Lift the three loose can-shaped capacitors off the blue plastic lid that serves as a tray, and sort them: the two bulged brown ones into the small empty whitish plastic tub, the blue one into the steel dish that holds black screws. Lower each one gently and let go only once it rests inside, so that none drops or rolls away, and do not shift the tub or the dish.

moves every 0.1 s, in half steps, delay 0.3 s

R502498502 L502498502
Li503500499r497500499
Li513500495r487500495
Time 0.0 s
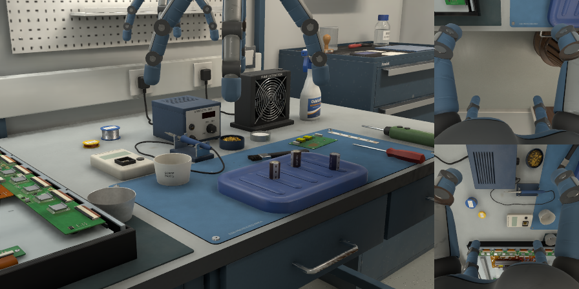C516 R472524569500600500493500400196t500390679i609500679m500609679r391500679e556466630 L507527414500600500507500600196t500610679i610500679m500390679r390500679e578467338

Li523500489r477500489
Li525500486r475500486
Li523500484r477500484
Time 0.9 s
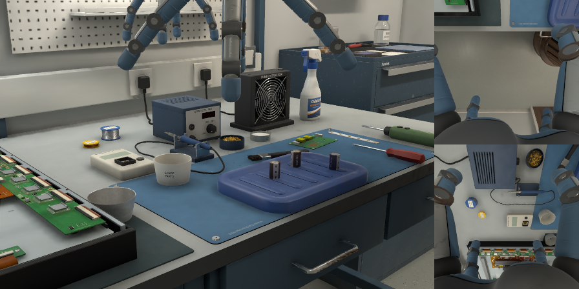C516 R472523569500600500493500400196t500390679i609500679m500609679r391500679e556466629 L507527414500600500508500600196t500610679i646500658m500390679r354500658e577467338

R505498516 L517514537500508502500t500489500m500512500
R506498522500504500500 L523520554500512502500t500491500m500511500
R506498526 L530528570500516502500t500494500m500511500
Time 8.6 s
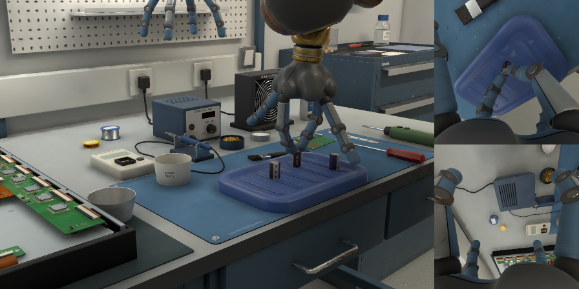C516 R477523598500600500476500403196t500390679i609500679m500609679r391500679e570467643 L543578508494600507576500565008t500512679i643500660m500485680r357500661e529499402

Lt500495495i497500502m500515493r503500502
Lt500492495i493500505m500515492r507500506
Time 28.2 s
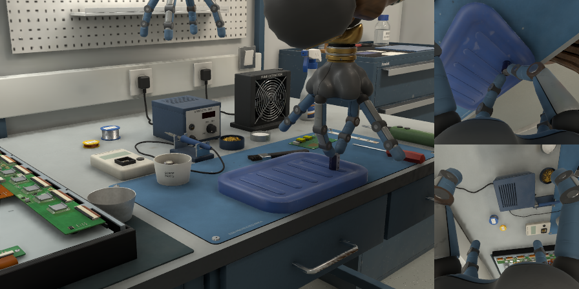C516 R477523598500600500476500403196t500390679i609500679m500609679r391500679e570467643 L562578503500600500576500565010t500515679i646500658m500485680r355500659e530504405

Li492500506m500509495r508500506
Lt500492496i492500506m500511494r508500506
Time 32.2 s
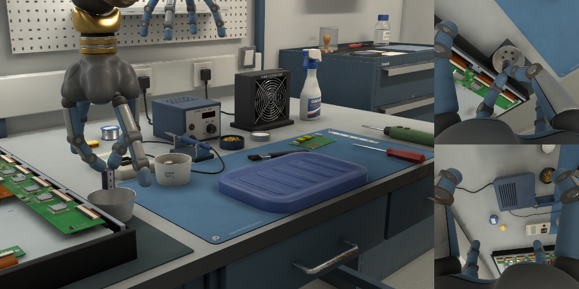C516 R477523598500600500476500403196t500390679i609500679m500609679r391500679e570467643 L454569453500600500576500565003t500512678i616500677m501489678r379500675e533486385

L504532496
L504528498
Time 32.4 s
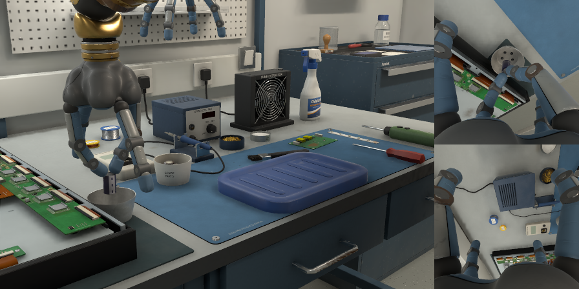C516 R477523598500600500476500403196t500390679i609500679m500609679r391500679e570467643 L454572453500600500576500565003t500512678i616500677m501489678r379500675e533486385

L502520500
L502512500
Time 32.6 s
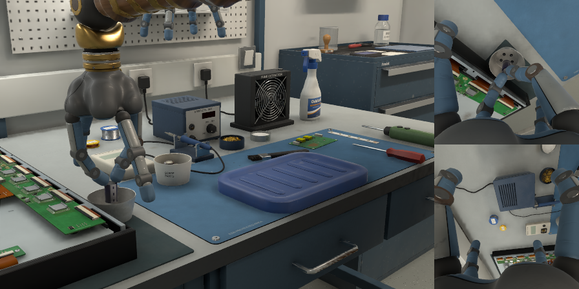C516 R477523598500600500476500403196t500390679i609500679m500609679r391500679e570467643 L455576453500600500576500565003t500512678i616500677m501489678r379500675e534488385

L502504500
hold
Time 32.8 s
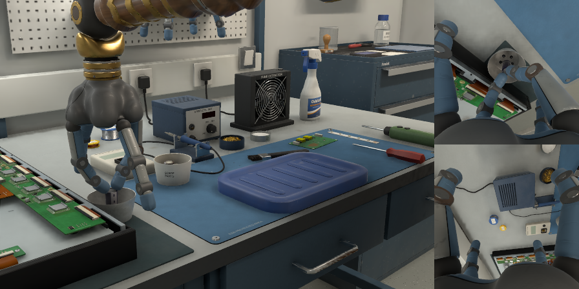C516 R477523598500600500476500403196t500390679i609500679m500609679r391500679e570467643 L455579452500600500576500565003t500512678i616500677m501489678r379500675e534490385

hold
hold
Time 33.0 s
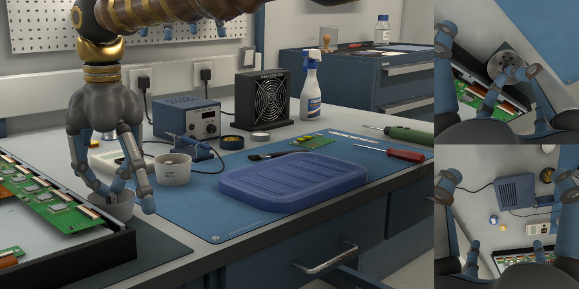C516 R477523598500600500476500403196t500390679i609500679m500609679r391500679e570467643 L455580453500600500576500565003t500512678i616500677m501489678r379500675e534491386

L504500500
L504502500
L502506500
L502508500
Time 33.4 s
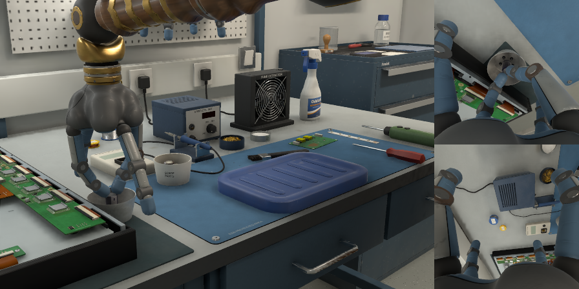C516 R477523598500600500476500403196t500390679i609500679m500609679r391500679e570467643 L455580453500600500576500565003t500512678i616500677m501489678r379500675e534491386

L502508498
L502508498
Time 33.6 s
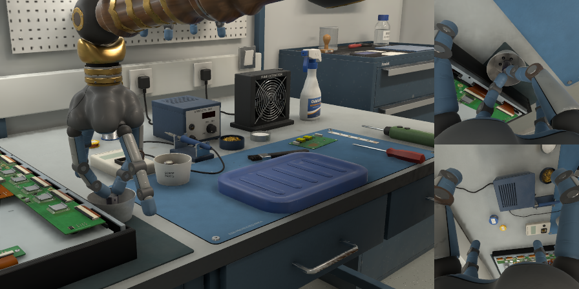C516 R477523598500600500476500403196t500390679i609500679m500609679r391500679e570467643 L455581453500600500576500565003t500512678i616500677m501489678r379500675e534492386

L502498500
hold
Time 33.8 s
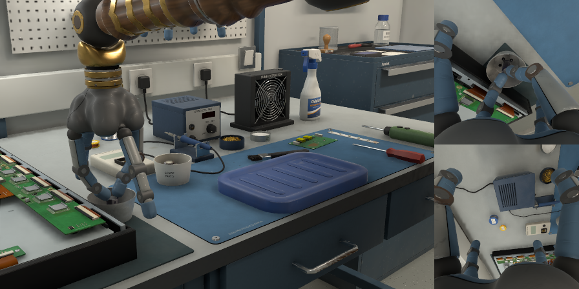C516 R477523598500600500476500403196t500390679i609500679m500609679r391500679e570467643 L455582453500600500576500565003t500512678i616500677m501489678r379500675e534492386

L502498498
hold
